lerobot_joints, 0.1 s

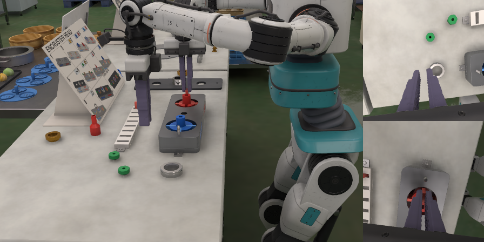R joints 87 21 -84 104 -92 96 -7, 403 -40 92, 0 0 -100, -100 0 0, 7. L joints 114 66 -104 93 100 -97 26, 461 400 174, 0 0 -100, 0 -100 0, 15. Torso joints 361. Base. Camera 249 1441 633, 11 -91 -41, -99 -10 -4
{"right_j1.pos": 86.8, "right_j2.pos": 21.1, "right_j3.pos": -83.6, "right_j4.pos": 104.2, "right_j5.pos": -91.5, "right_j6.pos": 95.6, "right_j7.pos": -7.1, "right_grip.pos": 5, "left_j1.pos": 114.1, "left_j2.pos": 65.5, "left_j3.pos": -104.3, "left_j4.pos": 92.7, "left_j5.pos": 100.0, "left_j6.pos": -97.1, "left_j7.pos": 26.3, "left_grip.pos": 12, "t1.pos": 361.1, "forward.pos": 0.0, "left.pos": 0.0, "turn_left.pos": 0.0}

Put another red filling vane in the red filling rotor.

{"right_j1.pos": 86.0, "right_j2.pos": 21.1, "right_j3.pos": -84.3, "right_j4.pos": 104.2, "right_j5.pos": -92.5, "right_j6.pos": 94.9, "right_j7.pos": -7.2, "right_grip.pos": 0, "left_j1.pos": 114.1, "left_j2.pos": 65.5, "left_j3.pos": -104.3, "left_j4.pos": 92.7, "left_j5.pos": 100.0, "left_j6.pos": -97.1, "left_j7.pos": 26.3, "left_grip.pos": 12, "t1.pos": 361.1, "forward.pos": 0.0, "left.pos": 0.1, "turn_left.pos": 0.0}
